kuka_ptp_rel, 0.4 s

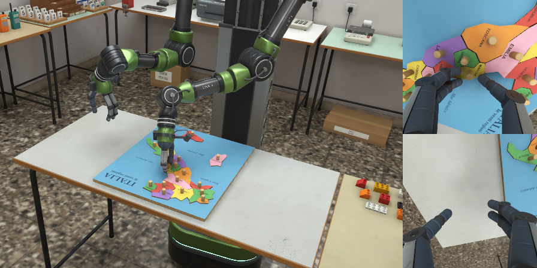R joints 18 -1 106 -41 -100 -101, 416 -407 133, 0 0 -100, 27 96 0, 66, tips 0 -42 146, 12 40 147, -12 41 147. L joints -45 21 61 -34 -67 -112, 494 -115 34, -7 1 -100, 97 25 -6, 29, tips 0 24 146, 12 -24 147, -12 -21 147. Torso joints 698. Base. Camera 1589 337 828, -83 -25 -49, -33 94 6

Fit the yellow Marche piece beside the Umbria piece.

R: GRIP(65.7)
L: GRIP(65.2)
L: SET_thumb({thumb_x 0.0, thumb_y 8.9, thumb_z 0.0})
L: SET_index({index_x 0.0, index_y -8.7, index_z 0.0})
L: SET_middle({middle_x 0.0, middle_y -8.1, middle_z 0.3})
